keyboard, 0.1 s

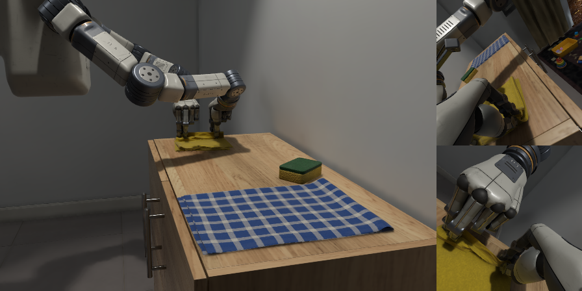R -8 283 1242, -5 98 20, -23 -21 95, 0, tips 15 37 125, 23 50 126, 6 50 125, -10 42 56, -22 42 51. L -114 282 1217, 3 98 -20, -24 20 95, 0, tips 14 -39 125, 24 -50 126, 6 -52 126, -11 -43 56, -22 -41 51. Camera 309, 0 25 97, 100 0 0

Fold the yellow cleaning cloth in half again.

R> d1 f1 i3 j1 L> k3 l1
